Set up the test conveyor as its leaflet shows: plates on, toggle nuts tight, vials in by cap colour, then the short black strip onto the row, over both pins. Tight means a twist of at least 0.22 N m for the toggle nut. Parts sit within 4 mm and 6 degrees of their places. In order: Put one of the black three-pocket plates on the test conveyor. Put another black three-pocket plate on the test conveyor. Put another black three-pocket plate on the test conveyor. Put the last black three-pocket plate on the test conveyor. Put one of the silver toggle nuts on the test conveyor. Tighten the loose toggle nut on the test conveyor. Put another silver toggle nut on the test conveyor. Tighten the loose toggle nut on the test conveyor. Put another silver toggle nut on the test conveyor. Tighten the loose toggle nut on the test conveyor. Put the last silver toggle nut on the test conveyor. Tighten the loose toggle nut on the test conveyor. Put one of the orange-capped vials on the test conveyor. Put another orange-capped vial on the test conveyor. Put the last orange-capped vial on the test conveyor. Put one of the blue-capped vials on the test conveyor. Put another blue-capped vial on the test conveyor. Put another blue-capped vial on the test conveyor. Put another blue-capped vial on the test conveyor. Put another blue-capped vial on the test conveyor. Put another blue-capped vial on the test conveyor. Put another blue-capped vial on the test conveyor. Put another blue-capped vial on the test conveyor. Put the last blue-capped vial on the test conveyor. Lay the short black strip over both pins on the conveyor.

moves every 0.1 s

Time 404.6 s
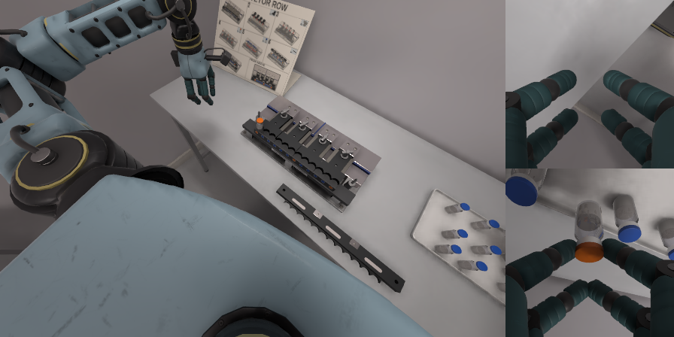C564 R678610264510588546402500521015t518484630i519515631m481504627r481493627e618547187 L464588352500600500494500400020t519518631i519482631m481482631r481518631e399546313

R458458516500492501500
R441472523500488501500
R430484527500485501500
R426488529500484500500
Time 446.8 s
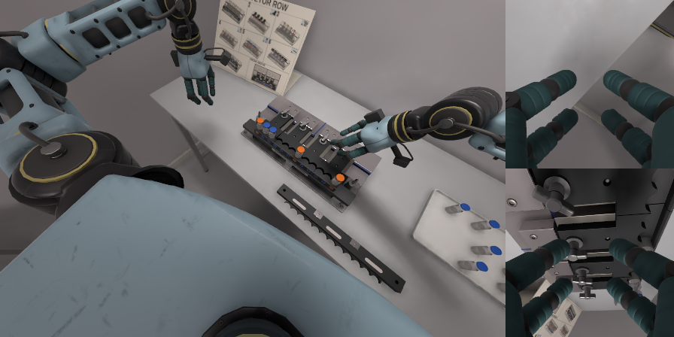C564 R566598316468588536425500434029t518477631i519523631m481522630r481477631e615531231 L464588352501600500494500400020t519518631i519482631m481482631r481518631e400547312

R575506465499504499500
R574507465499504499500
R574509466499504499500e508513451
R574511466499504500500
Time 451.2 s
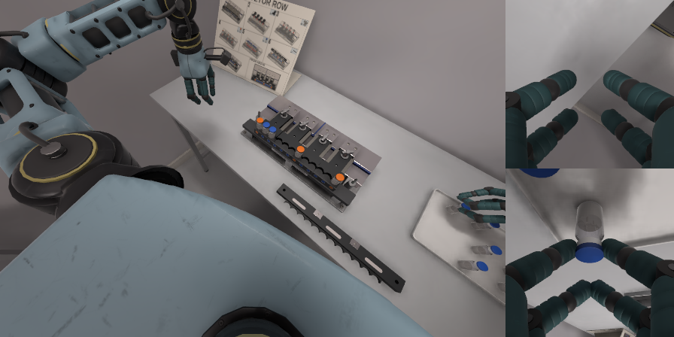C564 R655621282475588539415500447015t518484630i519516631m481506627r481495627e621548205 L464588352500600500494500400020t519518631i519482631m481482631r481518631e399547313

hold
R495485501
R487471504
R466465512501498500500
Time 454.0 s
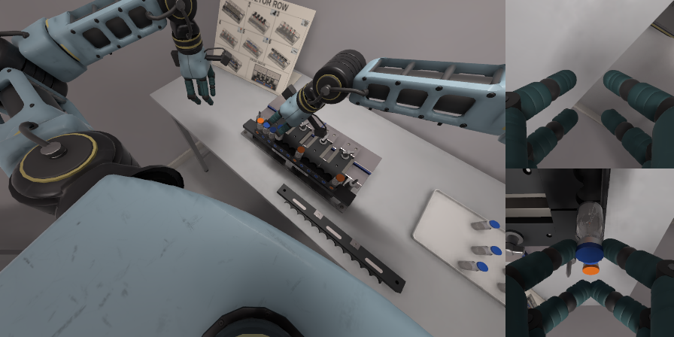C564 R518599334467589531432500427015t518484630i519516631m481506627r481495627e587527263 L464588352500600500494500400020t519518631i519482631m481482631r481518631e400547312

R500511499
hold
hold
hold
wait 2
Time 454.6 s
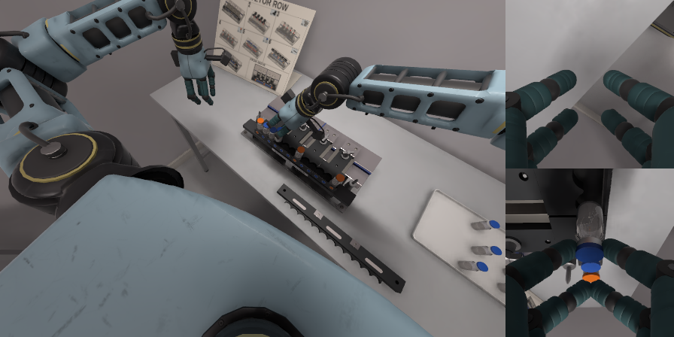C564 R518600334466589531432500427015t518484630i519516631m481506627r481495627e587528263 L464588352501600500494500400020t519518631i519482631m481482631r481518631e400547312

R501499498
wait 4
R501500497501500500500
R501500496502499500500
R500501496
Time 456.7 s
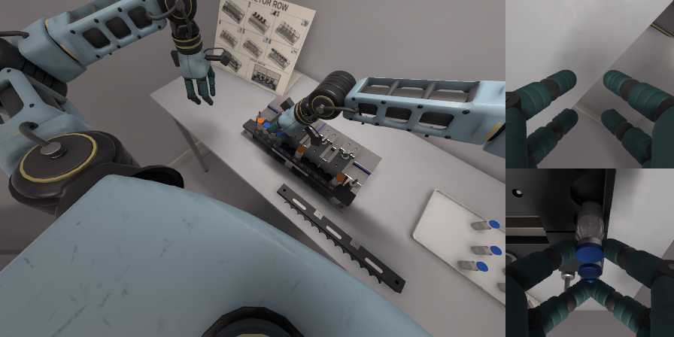C564 R519605334466588533432501427016t518484630i519516631m481507627r481495627e587530264 L464588352501600500494500400020t519518631i519482631m481482631r481518631e400547312

Rt500503499i500494498m500498499r500502499
Rt500499500i500501500m500501500r500499500
Rt500497500i500503500m500503500r500497500
Rt500495500i500505500m500505500r500495500
Rt500493500i500507500m500510502r500488502
Rt500496500i500505500m500511503r500487503
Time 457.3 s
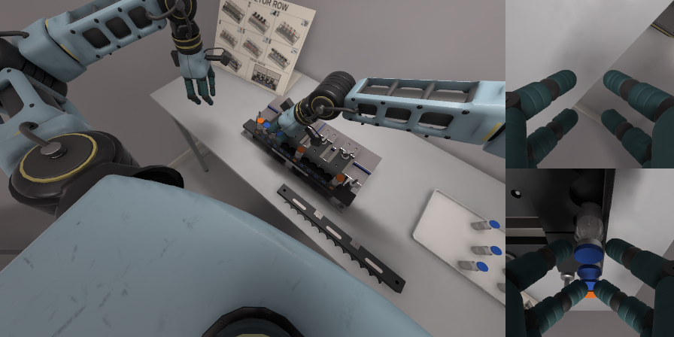C564 R519606334466588533432501427027t518478631i519521631m481512628r481489628e587530264 L464588352501600500494500400020t519518631i519482631m481482631r481518631e400547312

Rm500510503r500489503
R501497498i500501500
R503485497i500499500m500504501
R508473493499500501500t500501501r500498501
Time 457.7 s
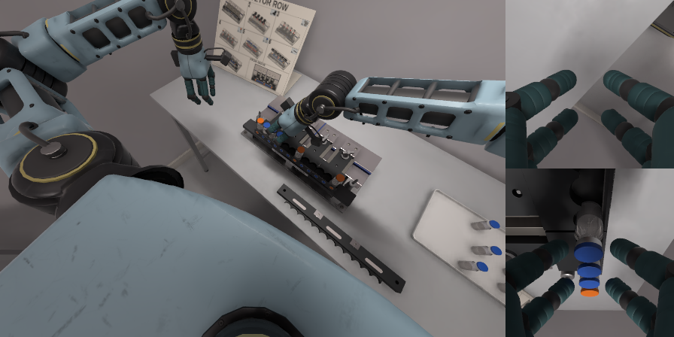C564 R519604333466588533432501427031t518476631i519523631m481522630r481478631e587529263 L464588352501600500494500400020t519518631i519482631m481482631r481518631e400547312

R526473480
R546483465
R561492455
R566497450
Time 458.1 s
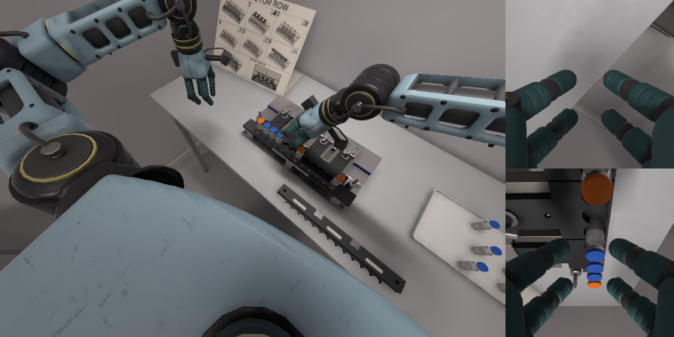C564 R532597324466588533431500427029t518477631i519523631m481523631r481477631e600525252 L464588352501600500494500400020t519518631i519482631m481482631r481518631e400547312

R567499449e545501437
R566501449e540508433
R566501449e534511428
R566501449e528519425
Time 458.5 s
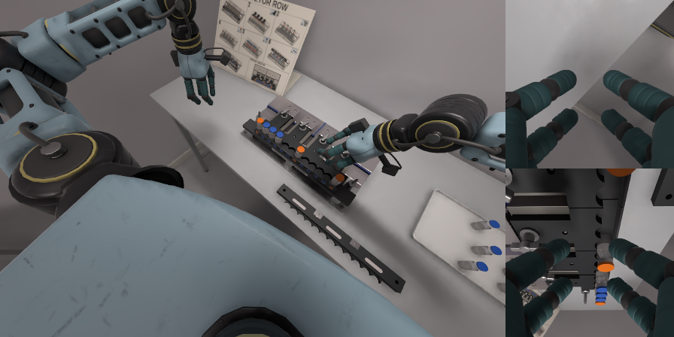C564 R555597308466588533431501427029t518477631i519522631m481523631r481477631e615527228 L464588352501600500494500400020t519518631i519482631m481482631r481518631e400546312

R567502449e520523424
R567504449e512527424
R566507450e504529426
R565511449e496530432
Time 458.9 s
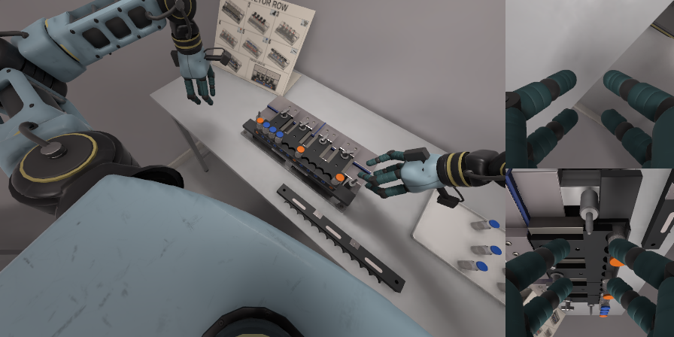C564 R578598291465588533432500427029t518477631i519522631m481523631r481477631e620536201 L464588352501600500494500400020t519518631i519482631m481482631r481518631e399547312

R565513450
R565514450
R566515450
R566515450
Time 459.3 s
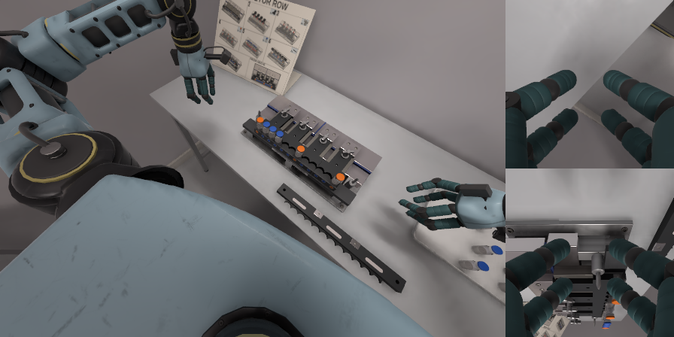C564 R601602275465588533432500427029t518477631i519522631m481523631r481477631e616546180 L464588352501600500494500400020t519518631i519482631m481482631r481518631e400547313

R566515450
R565515450
R565515449
R566515450
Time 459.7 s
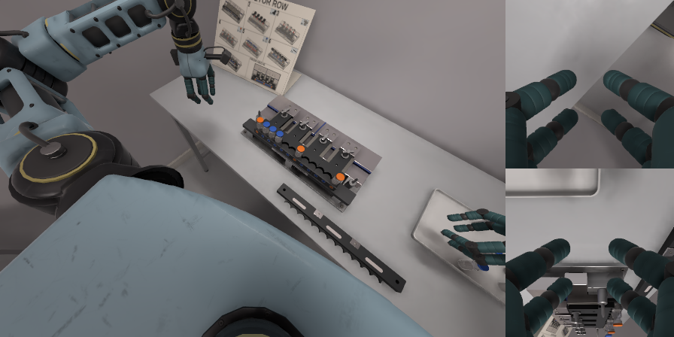C564 R624607258465588533432500427029t518477631i519522631m481523631r481477631e611552171 L464588352501600500494500400020t519518631i519482631m481482631r481518631e400547313

R565515451
R561514453
R549513462
R535511472
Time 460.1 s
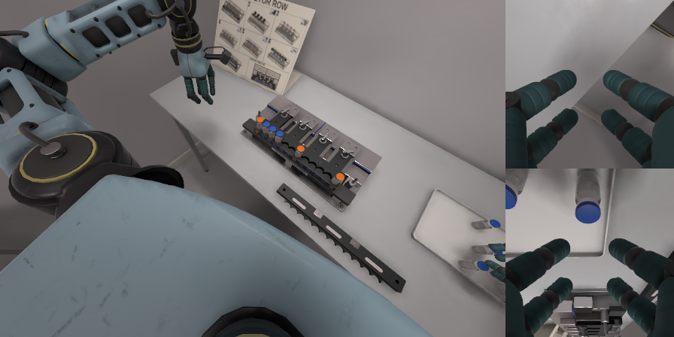C564 R645612243465588533432500427029t518477631i519522631m481523631r481477631e611552171 L464588352500600500494500400020t519518631i519482631m481482631r481518631e399547313

R520508484
hold
R502501497
hold
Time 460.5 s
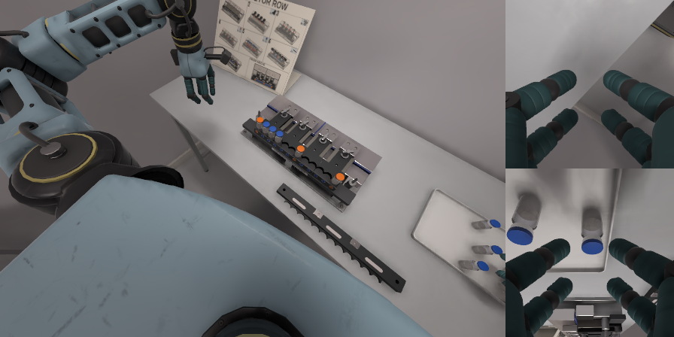C564 R650614239465588532432500427029t518477631i519522631m481523631r481477631e612551172 L464588352500600500494500400020t519518631i519482631m481482631r481518631e399547313

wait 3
R499500500
R498500500
hold
hold
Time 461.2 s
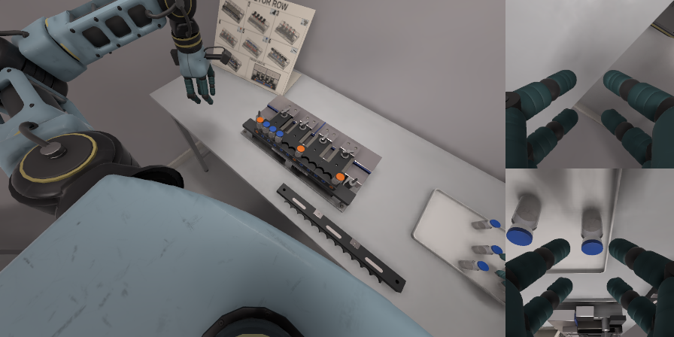C564 R650614239466588532432500427029t518477631i519522631m481523631r481477631e612551172 L464588352500600500494500400020t519518631i519482631m481482631r481518631e400547313

hold
R493502505
R487506510
R483509512
R485511511
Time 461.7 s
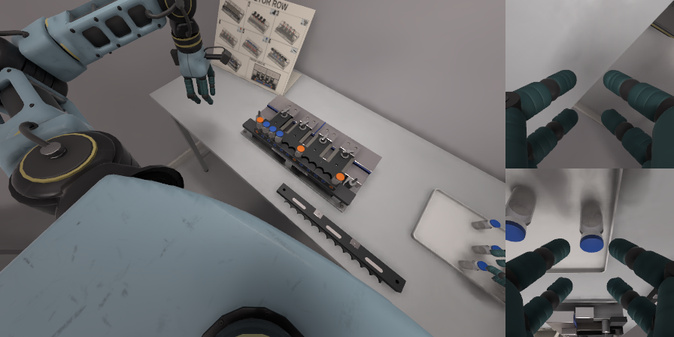C564 R646616242466588532432500427029t518477631i519522631m481523631r481477631e611551172 L464588352500600500494500400020t519518631i519482631m481482631r481518631e400547313

R489512507
R494511504
R497508501
hold
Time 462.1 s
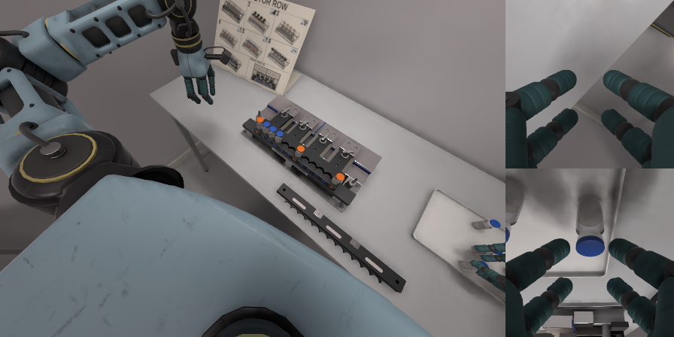C564 R644620244465588532432500427029t518477631i519522631m481523631r481477631e612551172 L464588352500600500494500400020t519518631i519482631m481482631r481518631e400547313

hold
hold
Rt500506500i500496501m500496501r500506500
hold
Rt500506500i500495500m500496500r500506500
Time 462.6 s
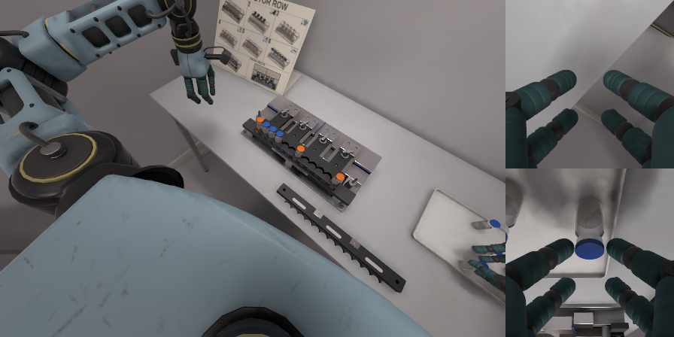C564 R644620244466588532432500427022t518482632i519520631m481520631r481481631e612551172 L464588352500600500494500400020t519518631i519482631m481482631r481518631e400547313

Rt500504500i500494500m500494500r500505500
Rt500504498i500494498m500495498r500505498
Rt500509496i500487495m500488495r500511495
Rt500513494i500480491m500483492r500517492
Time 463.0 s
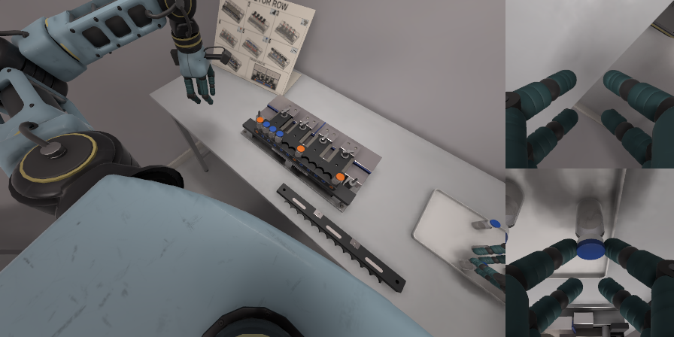C564 R644620244466588532432500427017t518485631i519517631m481513630r481488630e612551172 L464588352500600500494500400020t519518631i519482631m481482631r481518631e400547313

Rt500513495i500479491m500484493r500516493
Rt500514494i500478490
Rt500513495
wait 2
R496485502
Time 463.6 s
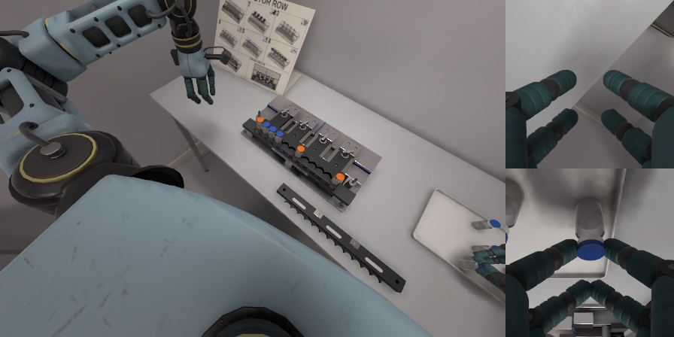C564 R644620244466588532432500427015t518485630i519517631m481506627r481495627e612551172 L464588352500600500494500400020t519518631i519482631m481482631r481518631e400547313

R489472507
R470466521
R452469534
R438473543
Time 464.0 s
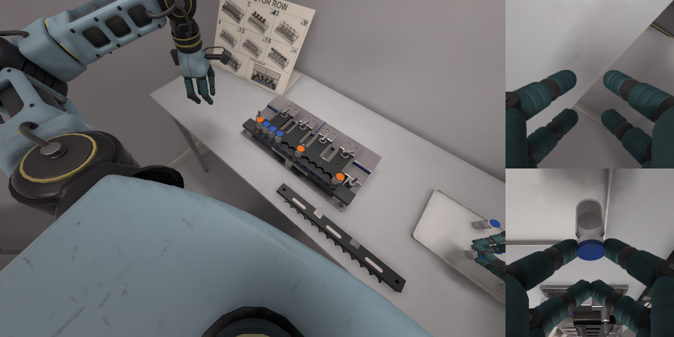C564 R633610252466589532432500427015t518485630i519517631m481506627r481495627e610551170 L464588352500600500494500400020t519518631i519482631m481482631r481518631e400547313

R433474546
R432475547
R432475547
R432475547
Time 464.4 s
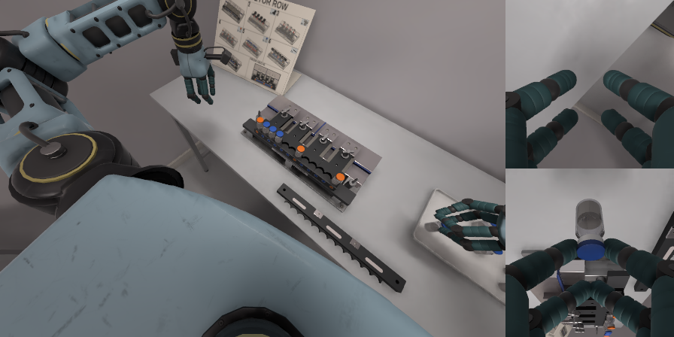C564 R610601268467589531432500427015t518485630i519517631m481506627r481495627e613549174 L464588352500600500494500400020t519518631i519482631m481482631r481518631e400547313

R432475547e516482538
R431475547e517477546
R431475547e515472554
R431476547e511470561
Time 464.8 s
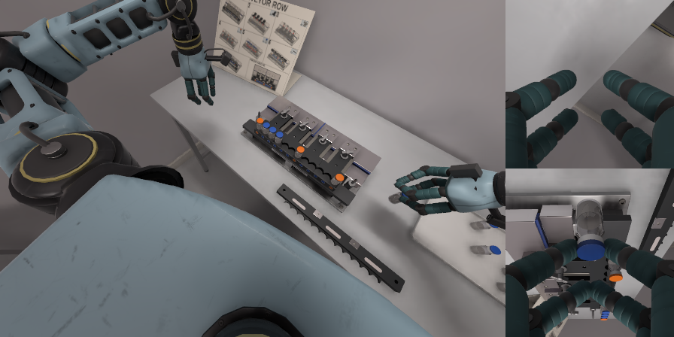C564 R587593285466589531432500427015t518485630i519517631m481506627r481495627e619542189 L464589352500600500494500400020t519518631i519482631m481482631r481518631e400547313

R432478547e505469567
R431483548e498470573
R430490548e490472577
R429495549
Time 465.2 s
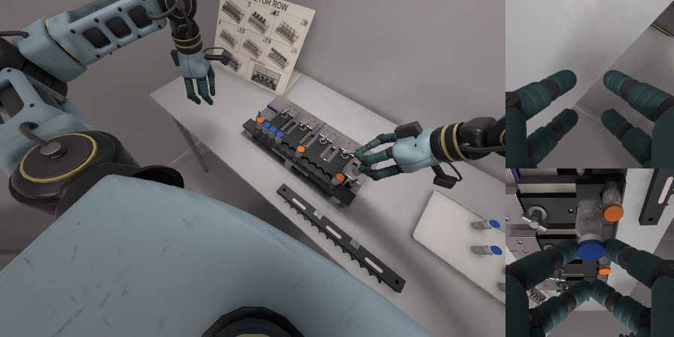C564 R563588301466589531432500427015t518485630i519517631m481506627r481495627e619531214 L464588352500600500494500400020t519518631i519482631m481482631r481518631e400547313

R429498549
R429499549
R429499548
R431500547
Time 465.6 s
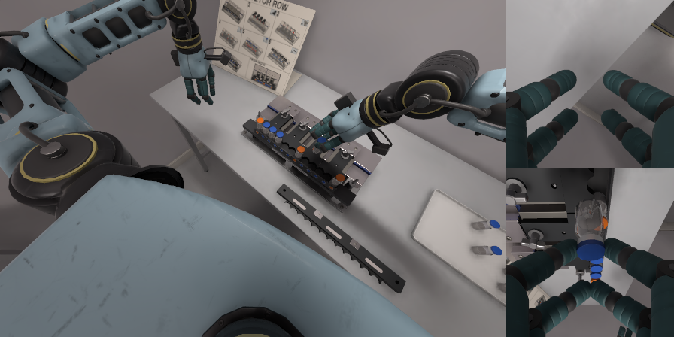C564 R539587318466589531432499427015t518485630i519517631m481506627r481495627e609526241 L464588352500600500494500400020t519518631i519482631m481482631r481518631e400547312

R436502544e451497558
R452513532
R470524520
R487531508
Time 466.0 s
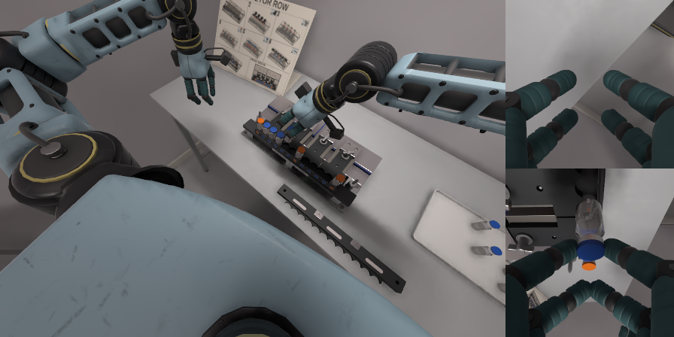C564 R523593329466589531432499427015t518485630i519517631m481506627r481495627e595526257 L464588352501600500494500400020t519518631i519482631m481482631r481518631e400547312

R496531502
R500521500
R500511499
hold
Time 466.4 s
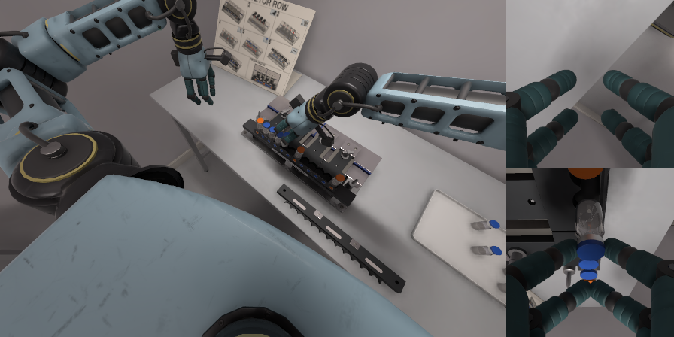C564 R523600329466588532432500427015t518485630i519517631m481506627r481495627e593530259 L464588352501600500494500400020t519518631i519482631m481482631r481518631e400547312

hold
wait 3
R501500499
R502500498
hold
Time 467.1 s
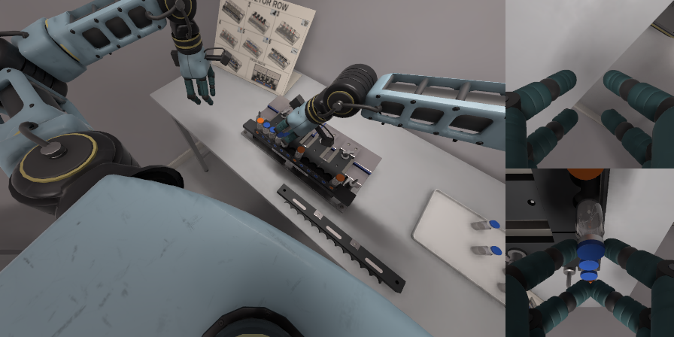C564 R523600330466588532432500427015t518485630i519517631m481506627r481495627e593530259 L464588352501600500494500400020t519518631i519482631m481482631r481518631e400547312

R501499498
hold
hold
R501500499499500500500
R501502500498500501500
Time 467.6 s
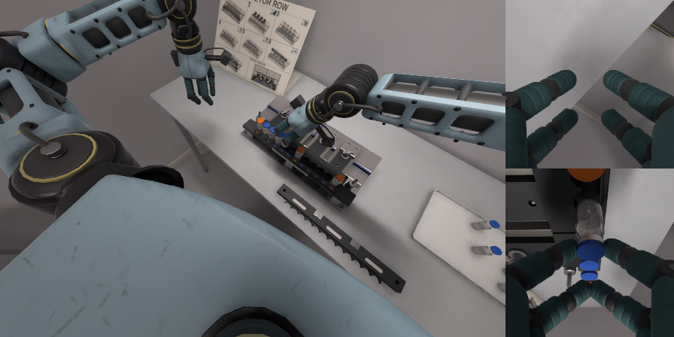C564 R523600329466588532432500427015t518485630i519517631m481506627r481495627e594530259 L464588352501600500494500400020t519518631i519482631m481482631r481518631e400547312

R501504500498500502500
R501505499
R501505499
R501505499
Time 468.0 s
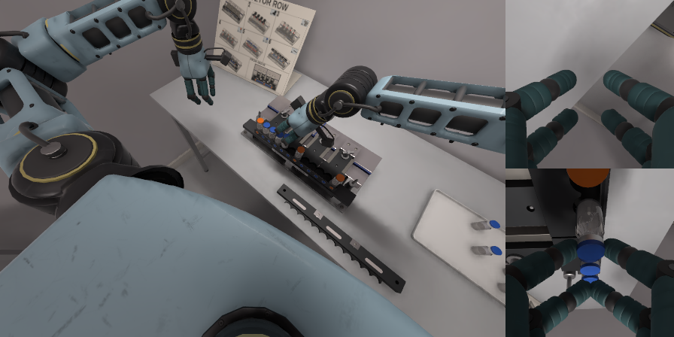C564 R523602330464588530432497427015t518485630i519517631m481506627r481495627e594532259 L464588352501600500494500400020t519518631i519482631m481482631r481518631e400547312

R500505499
R500506499
R501506498
R501506498
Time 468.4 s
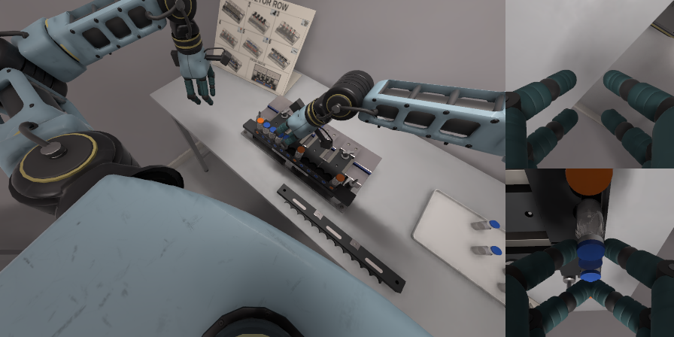C564 R523604330464588530432497427015t518485630i519517631m481506627r481495627e594533260 L464588352501600500494500400020t519518631i519482631m481482631r481518631e400547312

R501504498
R500502499
hold
R500500499
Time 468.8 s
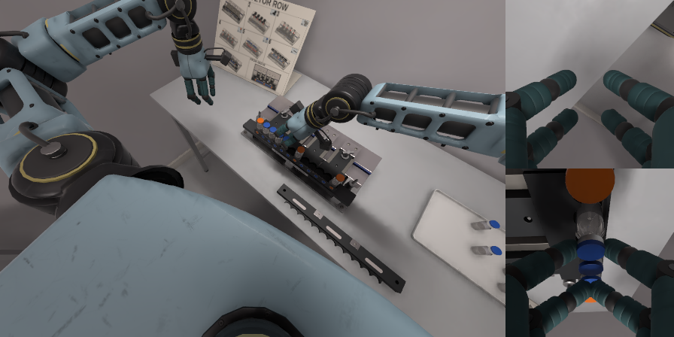C564 R523605330464588530432497427015t518485630i519517631m481506627r481495627e594533260 L464588352501600500494500400020t519518631i519482631m481482631r481518631e400547312

hold
hold
Rt500506498i500488496m500495498r500505498
Rt500501500i500501500m500501500r500501500
Rt500498500i500502500m500502500r500498500
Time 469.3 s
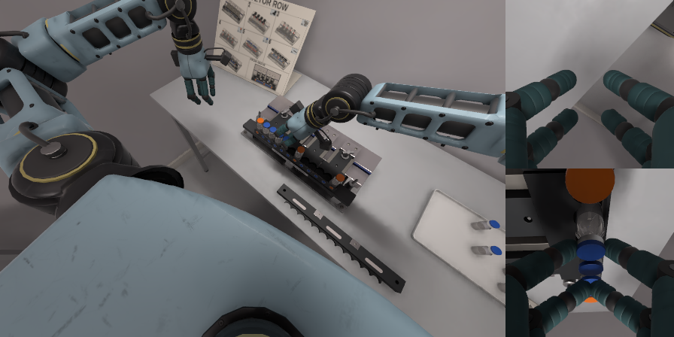C564 R523605330464588530432497427018t518484631i519518631m481508627r481494627e594533260 L464588352501600500494500400020t519518631i519482631m481482631r481518631e400547312

Rt500496500i500504500m500504500r500496500
Rt500492500i500506500m500509501r500489501
Rm500511503r500487503
Ri500503500m500510503r500488503
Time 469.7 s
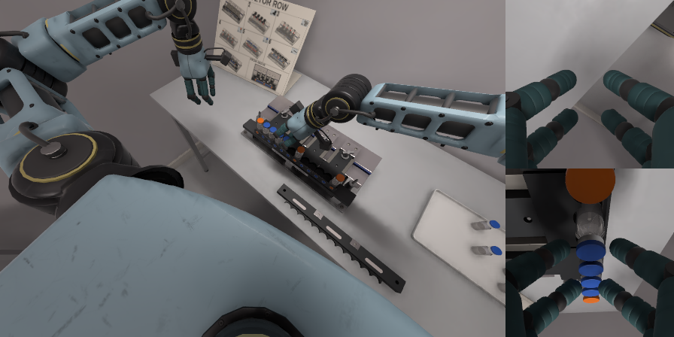C564 R523605330464588530432497427031t518477631i519524631m481517629r481483629e594533260 L464588352501600500494500400020t519518631i519482631m481482631r481518631e400547312

Rt500499500m500507502r500492502
R502491497i500499500
R504478496502500498500m500503501
R518472488
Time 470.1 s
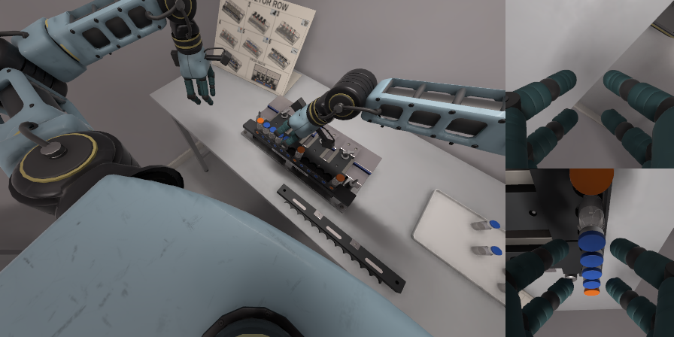C564 R524601329465588531432499427031t518476631i519523631m481522631r481478631e594532259 L464588352501600500494500400020t519518631i519482631m481482631r481518631e400547312

R539479475502502498500
R558489464501503499500
R568496457500504500500
R571499455499503500500e542503436
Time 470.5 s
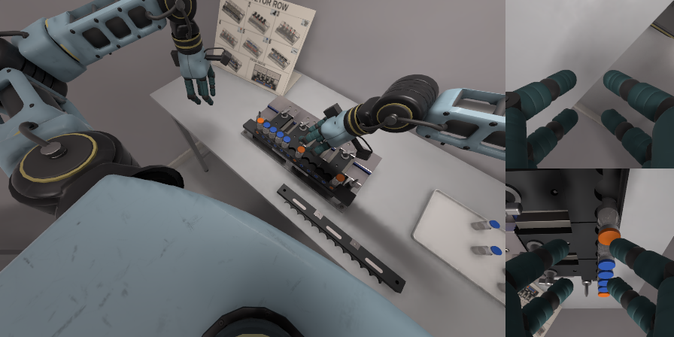C564 R544597318467588534429501430031t518476631i519523631m481523631r481478631e607528245 L464588352501600500494500400020t519518631i519482631m481482631r481518631e400547312

R571500455499503500500e536508433
R571501456499503500500e530510429
R571501456499504500500
R571503456499504500500
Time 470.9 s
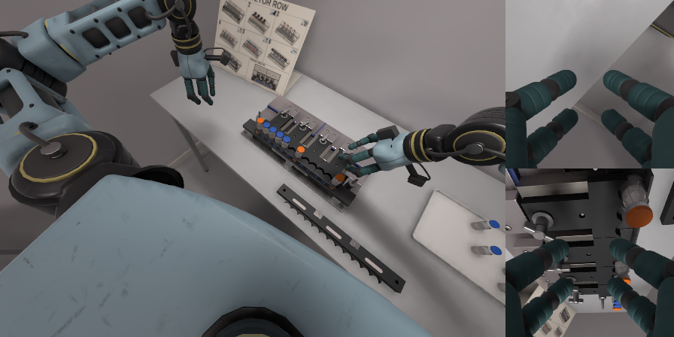C564 R568597304468588536426500433031t518476631i519523631m481523631r481478631e618531220 L464588352501600500494500400020t519518631i519482631m481482631r481518631e400547312

R571506455499504500500
R571509455499503499500
R570512456499503499500
R570513456499504499500
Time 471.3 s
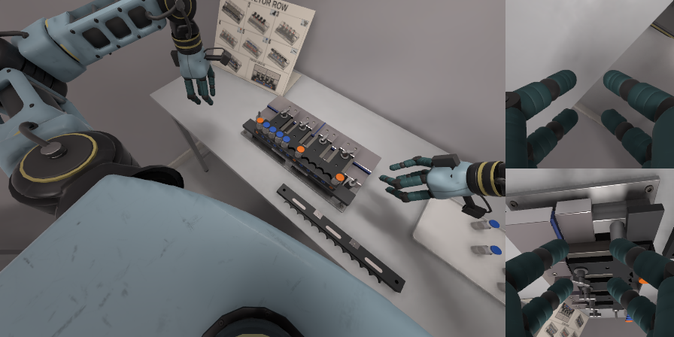C564 R593600289470588537423501436031t518476631i519523631m481523631r481478631e620540196 L464588352501600500494500400020t519518631i519482631m481482631r481518631e399547313

R570514456499504500500
R571514456498504500500
R571514456498504499500
R571514456499504499500
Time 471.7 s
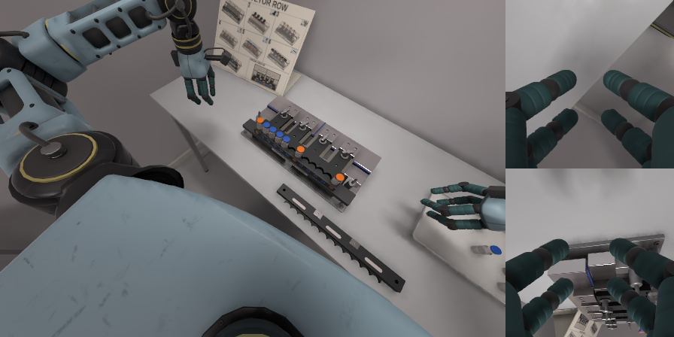C564 R617604275471588538420500440031t518476631i519523631m481523631r481478631e616547181 L464588352501600500494500400020t519518631i519482631m481482631r481518631e399547313

R570514456499504499500
R570513456499504499500
R570513456499504499500
R570513456500504499500
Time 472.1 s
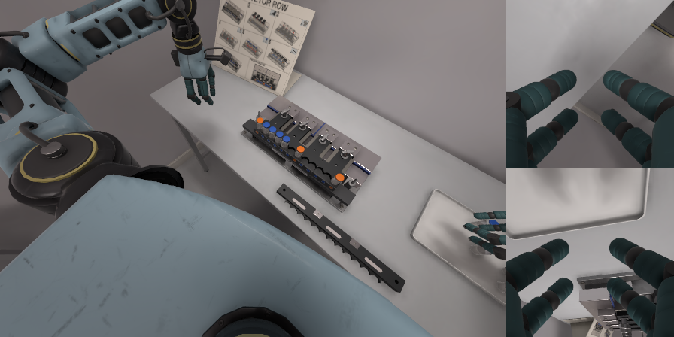C564 R642609261473588539418500443031t518476631i519523631m481523631r481478631e614549176 L464588352501600500494500400020t519518631i519482631m481482631r481518631e399547313

R568513457500504499500
R560513462
R546511471499502499500
R530509481
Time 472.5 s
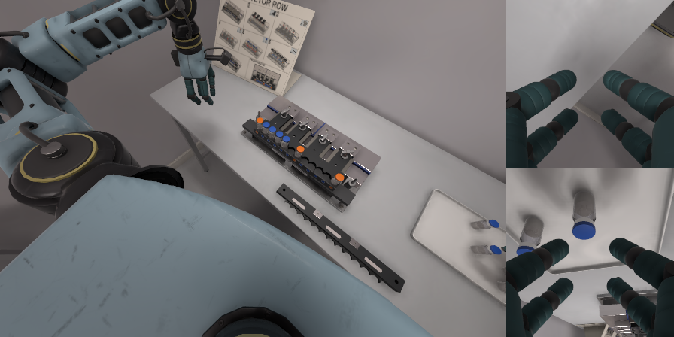C564 R661613249474588540416500446031t518476631i519523631m481523631r481478631e616548180 L464588352500600500494500400020t519518631i519482631m481482631r481518631e399547313

hold
hold
hold
R500500499500501499500
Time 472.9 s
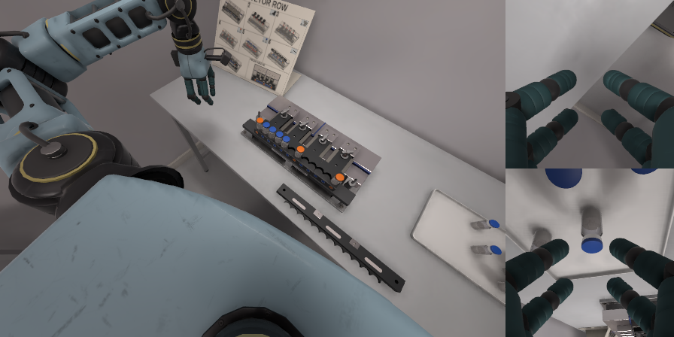C564 R664614247474588540416500446031t518476631i519523631m481523631r481478631e617548182 L464588352500600500494500400020t519518631i519482631m481482631r481518631e399547313

hold
hold
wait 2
R498499499
R497499500
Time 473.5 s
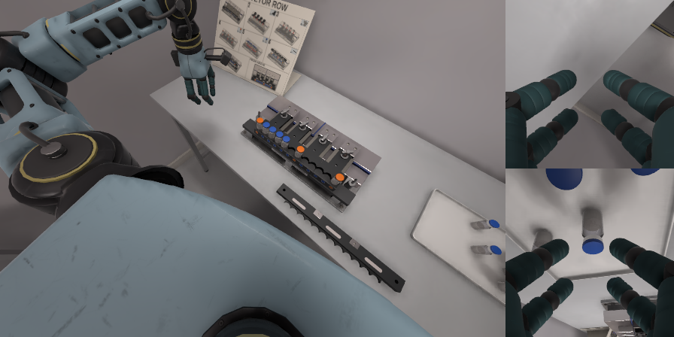C564 R664614247475588540415500447031t518476631i519523631m481523631r481478631e616548182 L464588352500600500494500400020t519518631i519482631m481482631r481518631e399547313

R497499500
hold
hold
hold
R494503506
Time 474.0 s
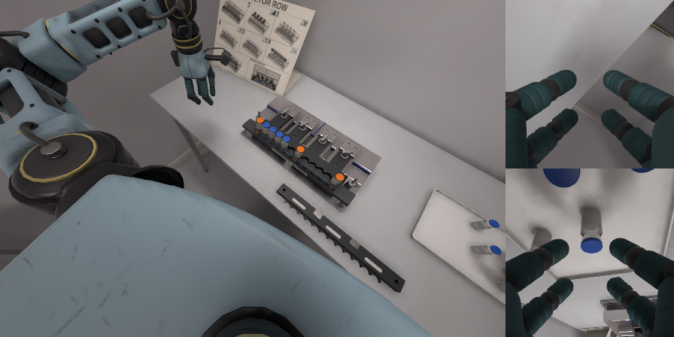C564 R663614248475588540415500447031t518476631i519523631m481523631r481478631e616548181 L464588352500600500494500400020t519518631i519482631m481482631r481518631e399547313

R490507512
R488510516
R489512515
R492512510500500500500
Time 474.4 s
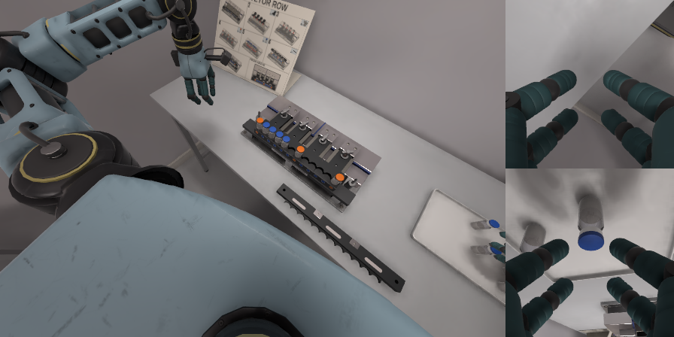C564 R660618253475588540415500447031t518476631i519523631m481523631r481478631e617548183 L464588352500600500494500400020t519518631i519482631m481482631r481518631e399547313

R495512504
R498508501
hold
hold
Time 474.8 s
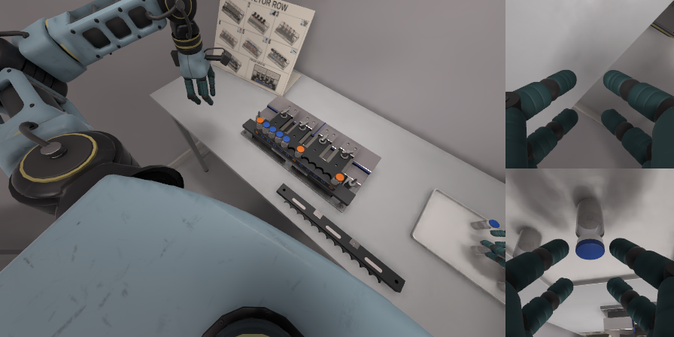C564 R659621253475588540415500447031t518476631i519523631m481523631r481478631e617549184 L464588352500600500494500400020t519518631i519482631m481482631r481518631e399547313

hold
Rt500505501i500495500m500495500r500504501
Rt500510501
Rt500505500i500494500m500495500r500504500
Rt500505500i500494500m500495500r500505500
